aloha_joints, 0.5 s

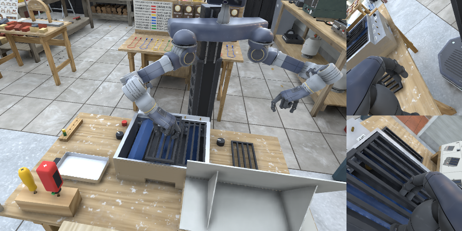R joints 69 73 -61 76 100 -98 -63, 468 -366 154, 0 0 -100, 34 94 0, 52, tips 15 13 124, 24 80 125, 7 80 125, -10 42 56, -22 42 51. L joints 59 77 -68 92 115 -102 -70, 400 218 172, 0 0 -100, 34 94 0, 66, tips 15 -6 125, 24 -87 126, 6 -87 125, -10 -40 66, -21 -39 60. Torso joints 518. Base. Camera 1122 -487 761, -77 18 -61, 19 98 4
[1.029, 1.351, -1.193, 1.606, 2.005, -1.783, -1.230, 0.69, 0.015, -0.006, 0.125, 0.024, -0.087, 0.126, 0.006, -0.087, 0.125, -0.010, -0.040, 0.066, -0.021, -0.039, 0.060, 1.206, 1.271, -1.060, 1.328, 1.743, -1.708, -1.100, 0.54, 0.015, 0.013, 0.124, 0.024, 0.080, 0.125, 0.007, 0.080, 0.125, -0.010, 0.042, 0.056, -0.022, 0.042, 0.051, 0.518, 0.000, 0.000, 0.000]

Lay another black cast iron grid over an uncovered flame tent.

[1.031, 1.350, -1.193, 1.608, 2.004, -1.783, -1.231, 0.69, 0.015, -0.006, 0.125, 0.024, -0.087, 0.125, 0.006, -0.087, 0.125, -0.010, -0.040, 0.066, -0.021, -0.039, 0.059, 1.232, 1.250, -1.055, 1.389, 1.719, -1.674, -1.105, 0.39, 0.018, 0.053, 0.113, 0.023, 0.060, 0.121, 0.006, 0.061, 0.120, -0.010, 0.042, 0.056, -0.021, 0.042, 0.051, 0.518, 0.000, 0.000, 0.000]
